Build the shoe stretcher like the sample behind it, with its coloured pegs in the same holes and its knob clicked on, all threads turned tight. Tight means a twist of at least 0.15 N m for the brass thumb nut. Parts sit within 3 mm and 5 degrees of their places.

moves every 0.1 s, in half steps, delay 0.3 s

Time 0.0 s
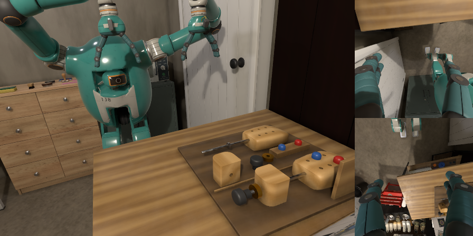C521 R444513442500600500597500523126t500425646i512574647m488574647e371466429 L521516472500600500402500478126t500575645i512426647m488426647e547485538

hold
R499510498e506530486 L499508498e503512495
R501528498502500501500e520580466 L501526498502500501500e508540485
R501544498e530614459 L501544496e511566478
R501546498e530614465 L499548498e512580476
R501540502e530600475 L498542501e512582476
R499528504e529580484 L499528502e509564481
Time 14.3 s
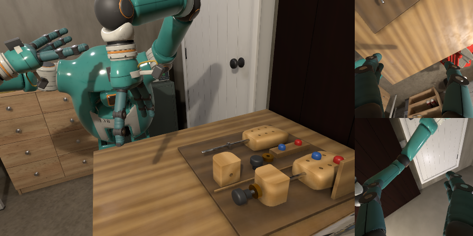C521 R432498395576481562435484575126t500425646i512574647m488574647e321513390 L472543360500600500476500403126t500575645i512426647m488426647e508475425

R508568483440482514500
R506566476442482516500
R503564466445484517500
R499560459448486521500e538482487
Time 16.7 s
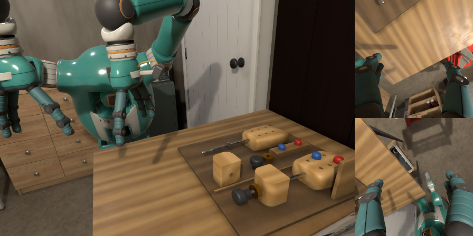C521 R423537349503600503402502521126t500425646i512574647m488574647e357496382 L472543360500600500476500403126t500575645i512426647m488426647e507474425

hold
B501501505
B505502515
B510503529
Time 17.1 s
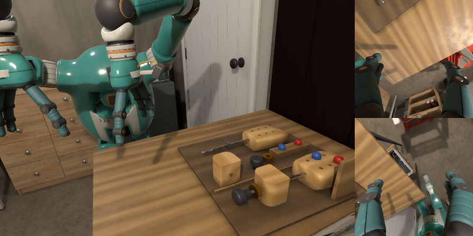C521 R422536347500600500402500522126t500425646i512574647m488574647e358495382 L472543360500600500476500403126t500575645i512426647m488426647e507474425

L503502497 B514505542
B517507554
B520509563
R502500499 B522510569
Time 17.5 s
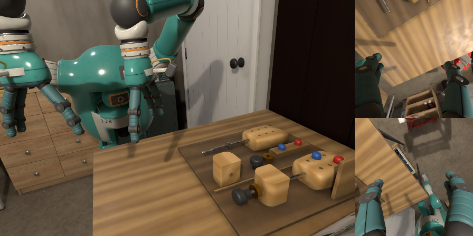C521 R436536345500600500401500514126t500425646i512574647m488574647e369495374 L484543362500600500484500401126t500575645i512426647m488426647e514474429

B524510573
B524510575
B523510573
B522509568
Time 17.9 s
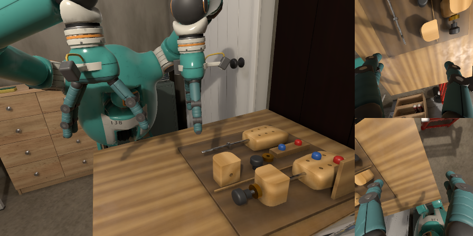C521 R467536344500600500400500497126t500425646i512574647m488574647e392495363 L512543369500600500502500400126t500575645i512426647m488426647e527474438

B520508560
B516507551
B512505540
B509503527
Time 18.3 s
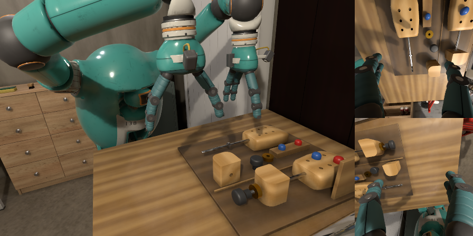C521 R509537351500600500404500473126t500425646i512574647m488574647e435495351 L546543386499600500525500403126t500575645i512426647m488426647e546474459

B504501513
hold
hold
hold
